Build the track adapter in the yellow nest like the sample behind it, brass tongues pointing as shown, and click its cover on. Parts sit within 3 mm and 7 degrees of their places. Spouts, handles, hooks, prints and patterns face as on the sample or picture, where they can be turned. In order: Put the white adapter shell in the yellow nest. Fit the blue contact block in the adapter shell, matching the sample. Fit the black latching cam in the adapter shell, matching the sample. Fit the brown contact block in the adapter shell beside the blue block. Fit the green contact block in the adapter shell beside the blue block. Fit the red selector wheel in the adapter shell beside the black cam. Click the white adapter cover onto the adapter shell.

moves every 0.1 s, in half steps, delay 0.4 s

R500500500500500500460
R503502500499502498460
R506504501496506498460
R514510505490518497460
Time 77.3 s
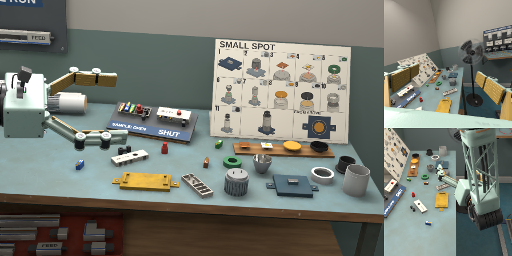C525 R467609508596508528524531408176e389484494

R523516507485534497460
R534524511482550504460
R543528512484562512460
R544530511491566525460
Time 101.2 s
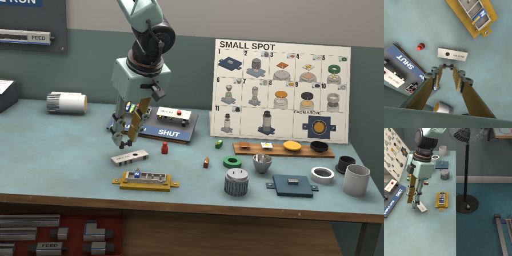C525 R463653567479594528419499442037e434490478

R525500460485556497500
R524500463486556495500
R523502464488556494500
R523502464489556493500
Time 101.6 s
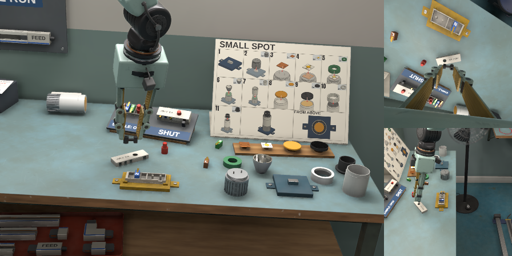C525 R467647560489596524403494478037e430481473

R523502464491554492500
R521500466494554492500
R521502466494554492500
R521502466495552491500
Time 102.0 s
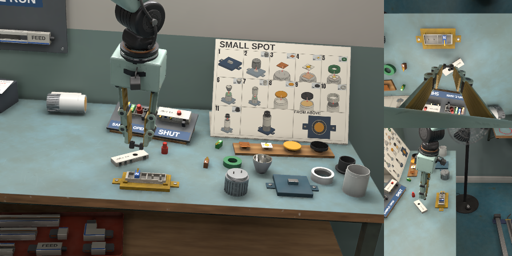C525 R473647552499598519402496520037e428478470

R521502468497550490500
R521502468498550491500
R521500468500550490500
R521502468501550489500
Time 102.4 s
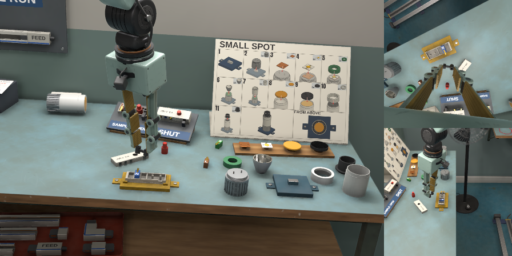C525 R477647545510599514417501556037e425475469

R519500470503548488500
R519500470504548489500
R519502470504546489500
R519506470506546488500
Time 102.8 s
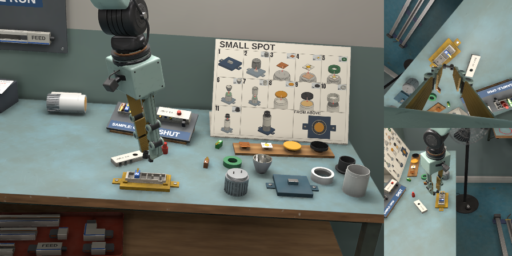C525 R482647538520598509443504582037e423473468

R521508471506546488500
R516512475506538488500
R511518481505528491500
R507518489503516495500
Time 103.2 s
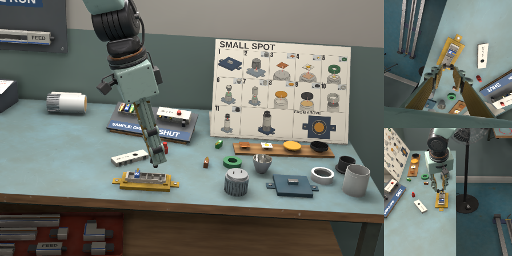C525 R486647531529596504474504597037e422472468

R505512496
R502506499
hold
hold
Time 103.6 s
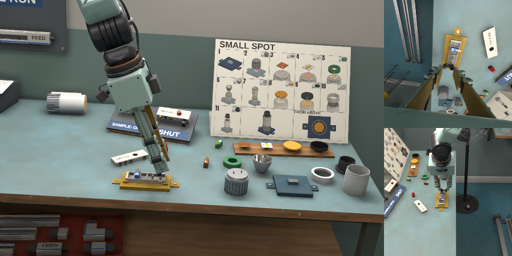C525 R489650527536593501499500600037e422474470

R498504501
R498510501
R500514500
R500516500
R500516500
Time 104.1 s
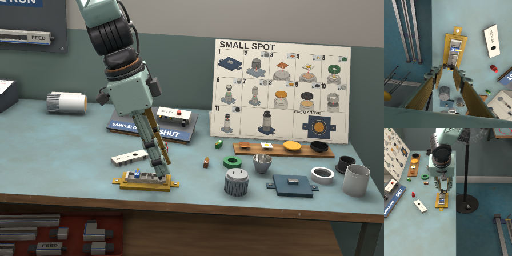C525 R489651526536593500500500600037e423475471

R500516500
R500512500
R500510500
hold
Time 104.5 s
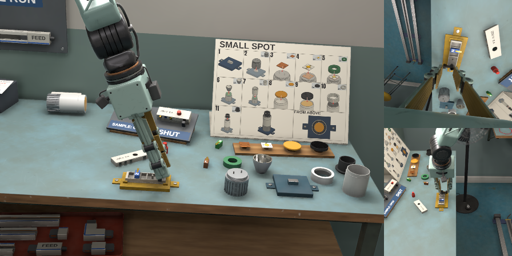C525 R489654527536593500500500600037e423476472

hold
R500500500
hold
hold
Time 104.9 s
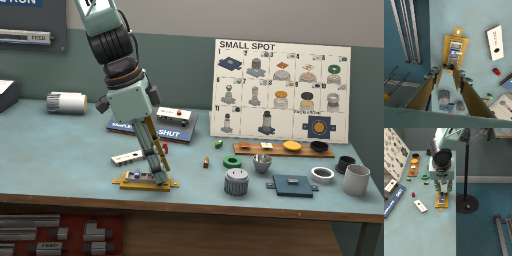C525 R489656527536593500500500600037e424478473

hold
R500500500500500500510
R500500500500500500507
hold
hold
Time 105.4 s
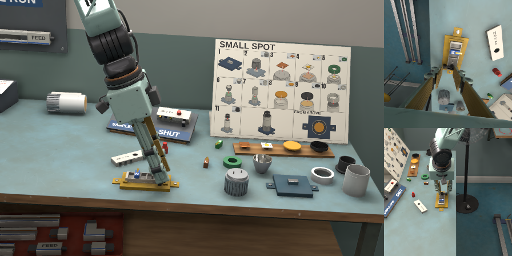C525 R489656527536593500500500600037e424478473

hold
R500494500
R500486500
R507472505499502498500
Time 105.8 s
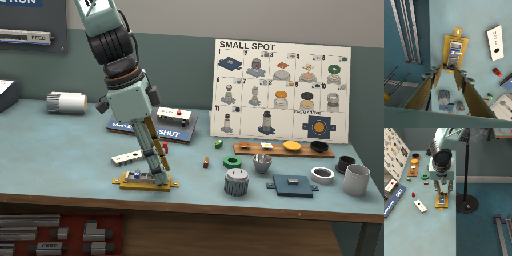C525 R489656527536593500500500600044e424478473

R515458513
R533462533500504500500
R553476552500508500504
R574496575500512500500
R584502584499512498500
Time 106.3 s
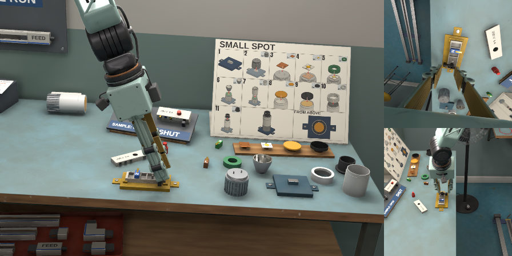C525 R489653527537593500501500600044e423476472

R585506586500512497500
R582512583502510493500
R567524567504508492500
R547538547503506495500
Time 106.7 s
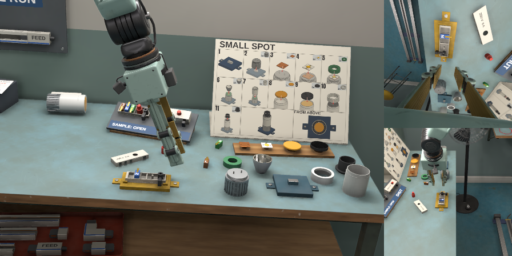C525 R500648537536593497506500600048e426480474

R527546525
R513544510503500495500
R504532502
R498522501
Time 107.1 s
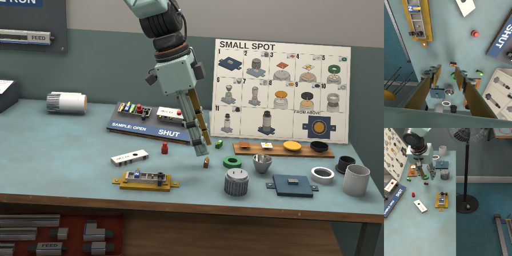C525 R516650554536593493515502599048e434497483

hold
hold
R501500502
hold
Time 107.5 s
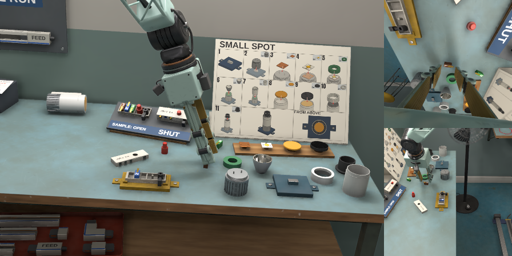C525 R519658557537593493517501599048e437505487

hold
hold
R500500500500500500482
hold
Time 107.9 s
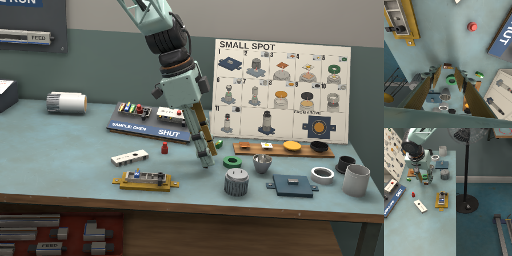C525 R519660557538592494516500599048e437505488

hold
hold
hold
hold
R500496500500500500496
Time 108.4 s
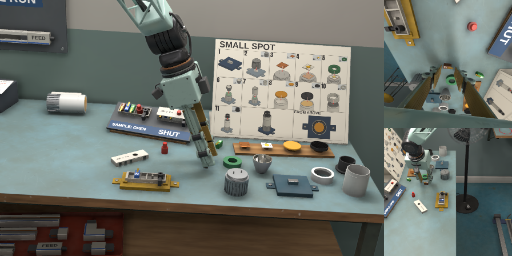C525 R519660557537592494516500599040e437506488

R500488500
R498474497498494501500
R491456495494486505500
R483446491490474510500
R475452487485458514500
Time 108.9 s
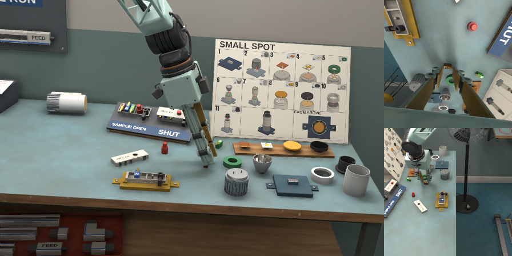C525 R519659557538592494516500599033e437505488

R471470482482446519500
R470486481480440520500
R467494480482440522500
R467500480484438522500
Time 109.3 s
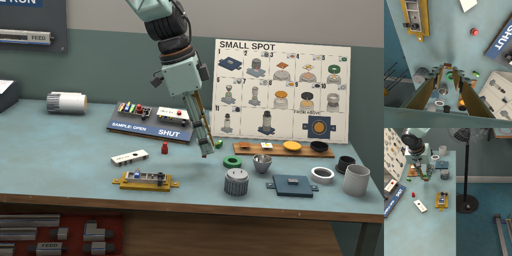C525 R517650556535594495502505600033e435499484

R466500479486436521500
R466500479489436521500
R464500480490436520500
R465500481490436520500
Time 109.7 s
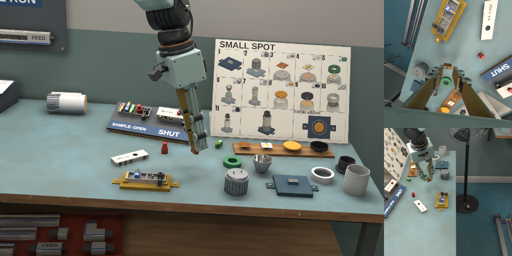C525 R510647552525597495458515589033e435493480

R467502480493436521500
R467500480496436521500
R466500479499436521500
R464500480499434521500
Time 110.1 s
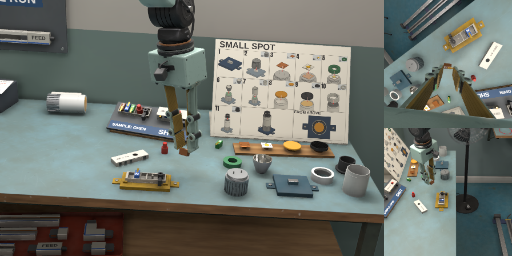C525 R503647548514599497420513558033e436490477

R467502480500434520500
R467502480502434519500
R466502479505434519500
R464500480508434519500
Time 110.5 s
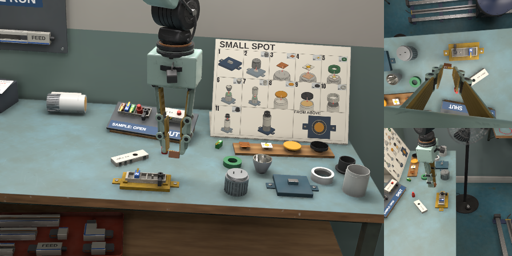C525 R495647543502600498401503515033e437488474

R464500480509432521500
R463500478510432520500
R464502480513434520500
R466502479515434519500
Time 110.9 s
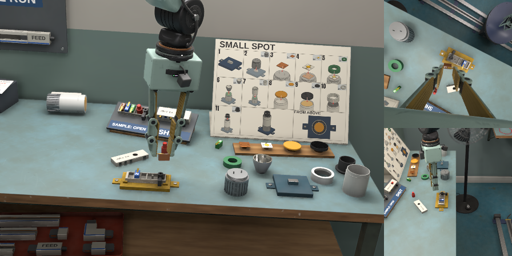C525 R488647539491600498406491466033e439487471

R466502479518434519500
R463502478520434520500
R465502481522436518500
R468504482521440517500
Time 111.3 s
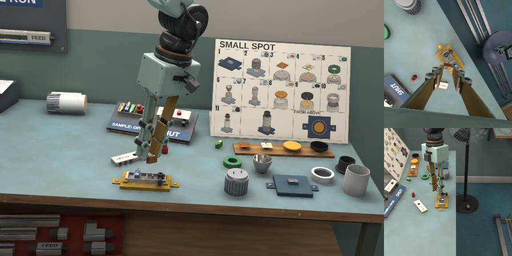C525 R480647535479598499436485425033e441486469

R475512484515454513500
R483518488510470510500
R491518495505484506500
R497512500
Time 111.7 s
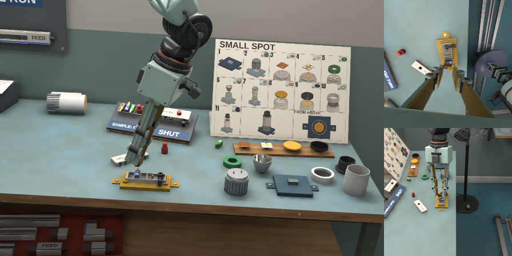C525 R473648531467595501480494402033e443486467

R500506500
hold
R500500500502500499500
hold
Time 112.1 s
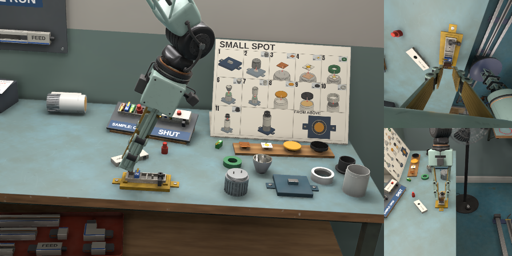C525 R470651529462592500500500400033e446489467

hold
R500504500
R500510500
R500516500
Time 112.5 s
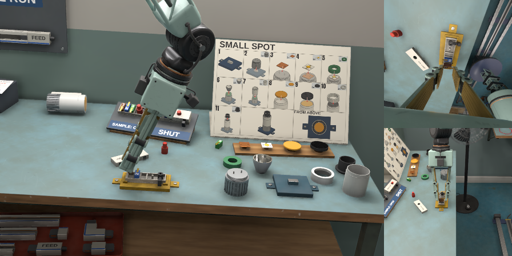C525 R470651529462592500500500400033e446489467

R500516500
R500516500
R500514500
R500514500
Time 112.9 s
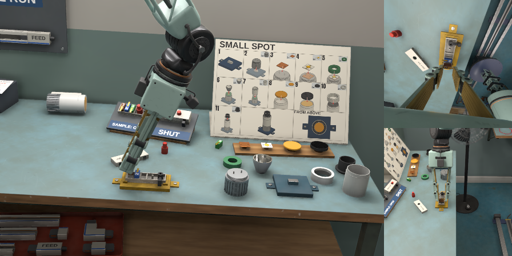C525 R470653529462592500500500400033e447490468

R500512500
hold
hold
R500502500500500500510
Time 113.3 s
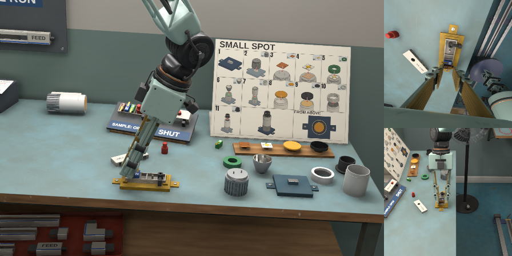C525 R470656529462592500500500400033e448492469

R500502500500500500507
hold
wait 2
R500492500
R502482503
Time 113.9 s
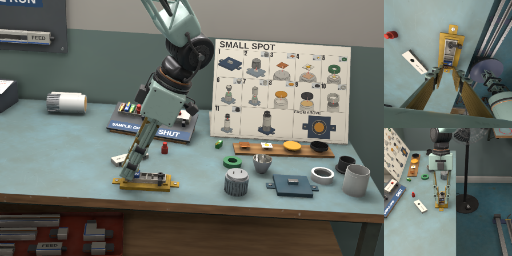C525 R470657529462592500500500400033e448493469

R511470511499502496500
R523466523495506491500
R542472541492510483500
R564484559490512477508
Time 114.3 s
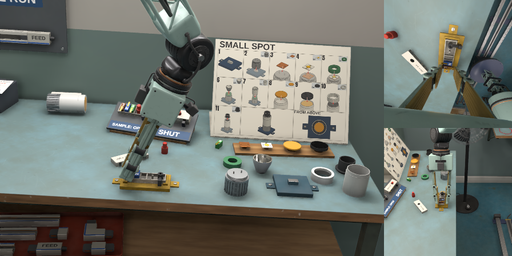C525 R470657529462592500500500400040e448492469

R578496574488514471500
R584502582487516467500
R587502585490518465500
R587502585492520463500
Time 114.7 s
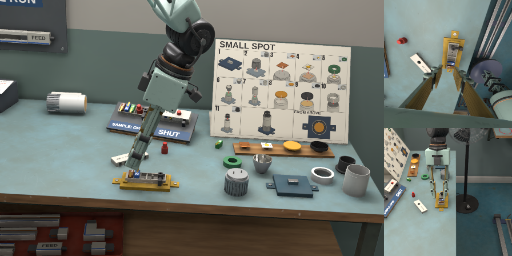C525 R475650534468595499495498400040e445490469

R588502583493520462500
R588504586494518459500
R588504583495516458500
R589504585496518460500
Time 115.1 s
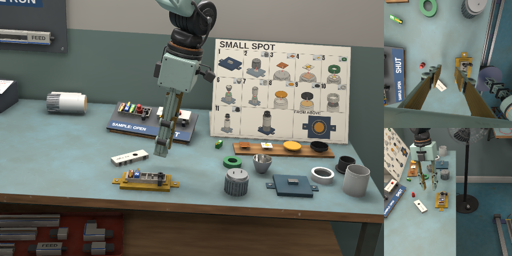C525 R492649550486599493483490402048e443500479

R584506582498516461500
R578512574499514463500
R560522557501510469500
R545534541502508476500
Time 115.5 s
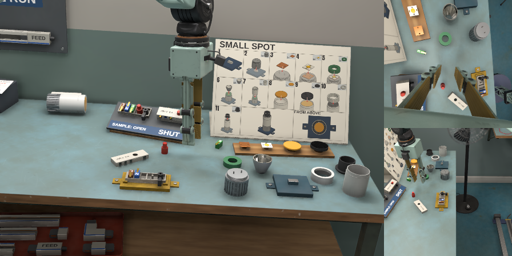C525 R510649567509599487467490406048e442515491

R524542522502504483500
R510542510
R502528503
R501516502
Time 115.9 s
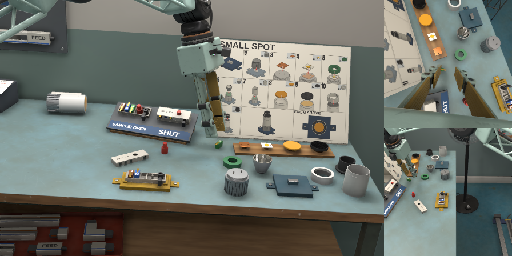C525 R525651582527595482455496411048e441538501

R500508500
hold
hold
hold
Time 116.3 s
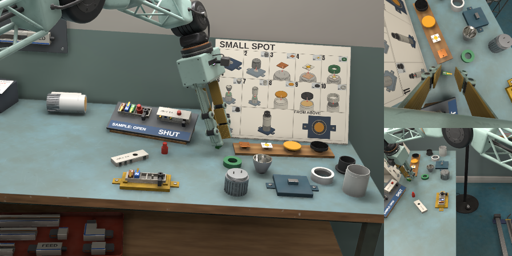C525 R529659585533593482453499412048e441546504

R500500500500500500482
hold
hold
hold
